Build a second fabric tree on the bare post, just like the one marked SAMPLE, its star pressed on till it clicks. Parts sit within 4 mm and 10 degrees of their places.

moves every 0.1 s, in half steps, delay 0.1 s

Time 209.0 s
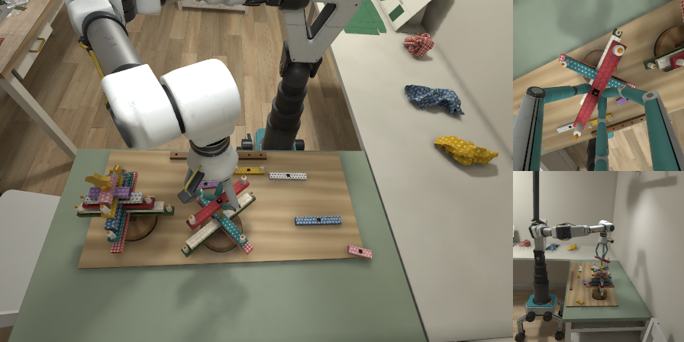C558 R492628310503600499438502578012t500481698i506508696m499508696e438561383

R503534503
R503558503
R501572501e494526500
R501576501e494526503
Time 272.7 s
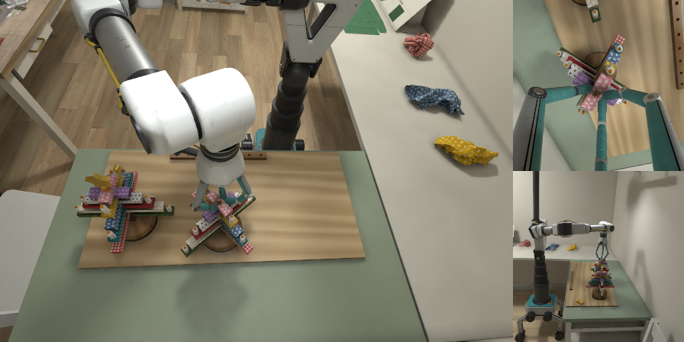C558 R494630309499600499570502571016t500481698i504511696m494511696e441556382

R501498501t500499500i501500500m499500500
Ri501500500m499500500
Rt500495500i508502501m493502501
Rt500491500i516503502m485503502
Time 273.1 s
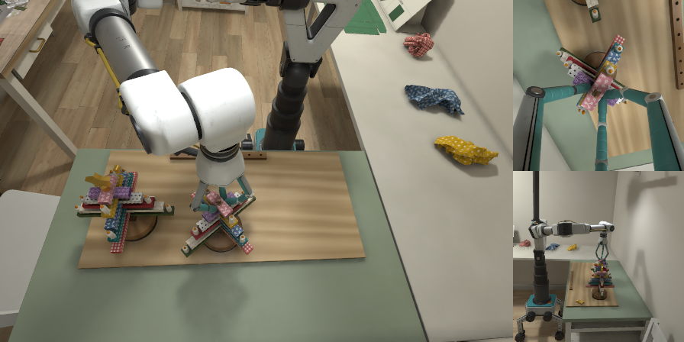C558 R494630309499600499570502571022t500478699i507513696m491513697e441556382

Ri516502502m485502502
Rt500498501i510500502m491501502
R503494503t500502501m497500501
R503476503
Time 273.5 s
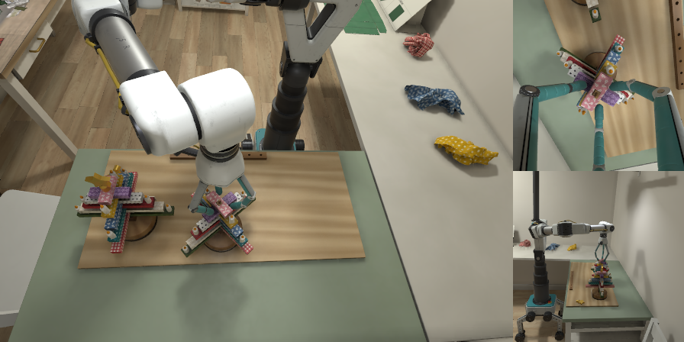C558 R494630309499600499570502571042t500472699i523514699m477515699e441556382

R504456504500498500500m500499500
R515438513500486500500
R531434525500470500500
R552458542501446499500
